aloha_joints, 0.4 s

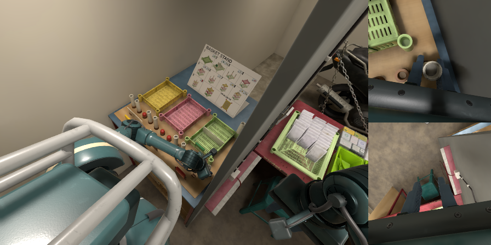R joints 132 41 -93 104 -52 106 -113, 359 -162 471, 0 0 -100, 0 100 0, 32. L joints 39 35 -65 114 -151 75 48, 451 82 69, 47 -20 -86, -36 -93 2, 23. Torso joints 467. Base. Camera 140 -69 897, 37 44 -82, 81 -59 5
[0.684, 0.618, -1.143, 1.991, -2.642, 1.310, 0.834, 0.21, 2.302, 0.720, -1.621, 1.810, -0.915, 1.847, -1.971, 0.29, 0.467, 0.000, 0.000, 0.000]

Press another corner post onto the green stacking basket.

[0.735, 0.660, -1.087, 2.098, -2.560, 1.420, 0.850, 0.00, 2.303, 0.719, -1.621, 1.811, -0.915, 1.847, -1.970, 0.29, 0.467, 0.000, 0.000, 0.000]
